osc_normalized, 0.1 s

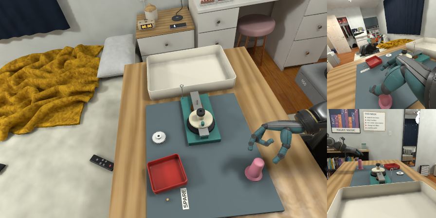R 457 246 138, 57 60 -56, 73 -69 0, 33, tips 13 8 104, 13 71 105, 5 37 62. Base. Camera 669 484 634, 6 -66 -75, -99 7 -14

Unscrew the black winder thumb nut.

[0.010, 0.000, -0.005, -0.010, 0.002, 0.000, 0.17, 0.000, 0.000, 0.000, 0.000, 0.000, 0.000, 0.000, 0.000, 0.000, 0.000, 0.000, 0.000]
